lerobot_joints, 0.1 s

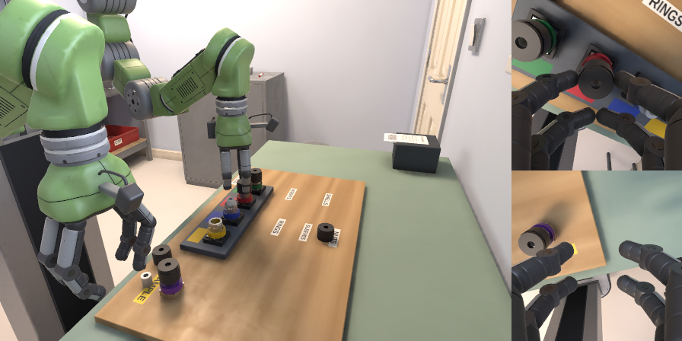R joints 12 -34 95 49 123 144 -145, 444 -272 108, 0 0 -100, -24 -97 0, 40, tips 18 -28 147, 18 28 147, -18 28 147, -18 -28 146. L joints -21 -8 57 68 71 -161 -149, 470 48 79, 0 0 -100, 48 -88 0, 30, tips 19 22 146, 18 -24 147, -18 -8 142, -18 8 142. Torso joints 736. Base. Camera 729 -501 374, -33 85 -40, 94 35 -2
{"right_j1.pos": 11.7, "right_j2.pos": -33.9, "right_j3.pos": 95.4, "right_j4.pos": 49.4, "right_j5.pos": 123.2, "right_j6.pos": 143.9, "right_j7.pos": -144.8, "right_grip.pos": 31, "right_thumb_x.pos": 18.5, "right_thumb_y.pos": -27.7, "right_thumb_z.pos": 146.7, "right_index_x.pos": 18.4, "right_index_y.pos": 27.9, "right_index_z.pos": 146.9, "right_middle_x.pos": -18.4, "right_middle_y.pos": 27.6, "right_middle_z.pos": 146.8, "right_ring_x.pos": -18.4, "right_ring_y.pos": -27.6, "right_ring_z.pos": 146.5, "left_j1.pos": -20.9, "left_j2.pos": -7.8, "left_j3.pos": 56.9, "left_j4.pos": 68.0, "left_j5.pos": 71.5, "left_j6.pos": -160.7, "left_j7.pos": -148.9, "left_grip.pos": 24, "left_thumb_x.pos": 19.0, "left_thumb_y.pos": 22.0, "left_thumb_z.pos": 146.5, "left_index_x.pos": 18.4, "left_index_y.pos": -24.0, "left_index_z.pos": 147.2, "left_middle_x.pos": -18.4, "left_middle_y.pos": -8.3, "left_middle_z.pos": 142.0, "left_ring_x.pos": -18.4, "left_ring_y.pos": 7.5, "left_ring_z.pos": 142.0, "t1.pos": 736.4, "forward.pos": 0.0, "left.pos": 0.0, "turn_left.pos": 0.0}

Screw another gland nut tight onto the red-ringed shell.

{"right_j1.pos": 11.7, "right_j2.pos": -33.9, "right_j3.pos": 95.4, "right_j4.pos": 49.4, "right_j5.pos": 123.2, "right_j6.pos": 143.9, "right_j7.pos": -144.8, "right_grip.pos": 31, "right_thumb_x.pos": 18.5, "right_thumb_y.pos": -27.8, "right_thumb_z.pos": 146.7, "right_index_x.pos": 18.4, "right_index_y.pos": 27.7, "right_index_z.pos": 146.9, "right_middle_x.pos": -18.4, "right_middle_y.pos": 27.9, "right_middle_z.pos": 146.9, "right_ring_x.pos": -18.4, "right_ring_y.pos": -28.0, "right_ring_z.pos": 146.5, "left_j1.pos": -21.4, "left_j2.pos": -8.5, "left_j3.pos": 61.2, "left_j4.pos": 62.7, "left_j5.pos": 66.1, "left_j6.pos": -154.8, "left_j7.pos": -130.3, "left_grip.pos": 32, "left_thumb_x.pos": 19.0, "left_thumb_y.pos": 28.5, "left_thumb_z.pos": 146.5, "left_index_x.pos": 18.4, "left_index_y.pos": -28.7, "left_index_z.pos": 147.2, "left_middle_x.pos": -18.4, "left_middle_y.pos": -19.3, "left_middle_z.pos": 144.5, "left_ring_x.pos": -18.4, "left_ring_y.pos": 18.5, "left_ring_z.pos": 144.5, "t1.pos": 736.4, "forward.pos": 0.1, "left.pos": 0.1, "turn_left.pos": 0.0}
